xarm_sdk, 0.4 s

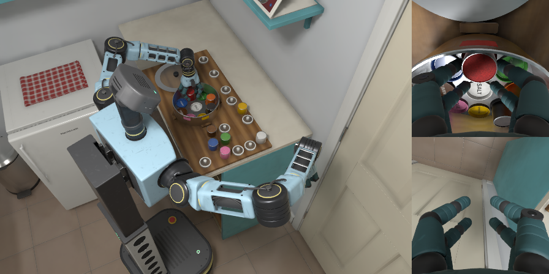R 482 -379 149, 10 0 -99, 0 100 0, 26, tips 19 -21 131, 19 21 131, -19 21 131, -19 -21 131. L 482 297 55, -2 -8 -100, 96 -27 0, 42, tips 19 28 131, 19 -30 132, -19 -23 130, -19 23 130. Base. Camera -180 -681 1337, 35 47 -81, 77 -64 -4
right.set_servo_cartesian([481.7, -378.7, 149.4, -180.0, 6.0, -179.8])
right.set_gripper_position(201)
right.move_thumb(18.6, -21.1, 130.9)
right.move_index(18.6, 21.4, 131.0)
right.move_middle(-18.6, 21.4, 131.0)
right.move_ring(-18.6, -21.5, 131.0)
left.set_servo_cartesian([481.6, 296.9, 55.3, -179.8, 4.5, 74.5])
left.set_gripper_position(317)
left.move_thumb(18.6, 27.9, 131.3)
left.move_index(18.6, -30.0, 131.8)
left.move_middle(-18.6, -22.9, 130.2)
left.move_ring(-18.6, 23.0, 130.3)
base.move(0.0, 0.0, 0.0)

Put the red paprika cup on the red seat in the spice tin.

right.set_servo_cartesian([482.1, -378.4, 149.3, -180.1, 6.0, -179.8])
right.set_gripper_position(200)
right.move_thumb(18.6, -21.2, 130.3)
right.move_index(18.6, 21.4, 130.5)
right.move_middle(-18.6, 21.4, 130.5)
right.move_ring(-18.6, -21.4, 130.5)
left.set_servo_cartesian([483.3, 289.6, 77.2, -179.8, 4.6, 75.0])
left.set_gripper_position(410)
left.move_thumb(18.6, 33.4, 131.5)
left.move_index(18.6, -35.6, 131.7)
left.move_middle(-18.6, -31.4, 131.2)
left.move_ring(-18.6, 31.4, 131.3)
base.move(0.0, -0.2, 0.0)
